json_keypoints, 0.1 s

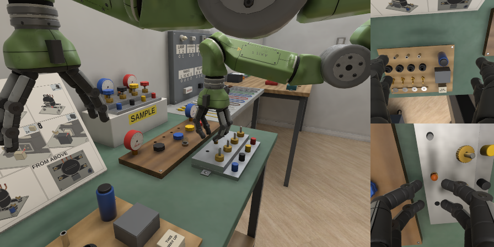R 454 -82 52, 0 0 -100, -100 0 0, 27, tips 18 -22 147, 18 22 147, -18 21 147, -18 -21 147. L 529 323 193, 0 0 -100, 0 -100 0, 126, tips 18 74 147, 18 -74 147, -18 -74 147, -18 74 147. Base. Camera 156 473 323, 55 -76 -35, -81 -59 0
{"right": {"points": [454.3, -82.3, 171.9, 478.1, -82.5, 51.9, 430.6, -82.4, 51.9], "thumb": [18.3, -22.0, 147.0], "index": [18.4, 21.5, 147.0], "middle": [-18.4, 21.1, 146.6], "ring": [-18.4, -21.0, 146.8]}, "left": {"points": [529.2, 323.1, 313.3, 529.0, 250.1, 193.3, 528.9, 396.2, 193.3], "thumb": [18.4, 74.0, 146.6], "index": [18.4, -74.1, 146.5], "middle": [-18.4, -74.1, 146.5], "ring": [-18.4, 74.1, 146.5]}, "base": [0.0, 0.0, 0.000]}

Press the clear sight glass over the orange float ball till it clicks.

{"right": {"points": [486.5, -64.4, 183.4, 511.4, -64.9, 63.4, 461.0, -64.6, 63.5], "thumb": [18.3, -23.3, 147.0], "index": [18.4, 23.3, 147.0], "middle": [-18.4, 22.9, 146.6], "ring": [-18.4, -22.7, 146.8]}, "left": {"points": [528.7, 323.0, 313.4, 528.6, 250.1, 193.4, 528.6, 396.2, 193.5]}, "base": [0.1, 0.0, 0.000]}
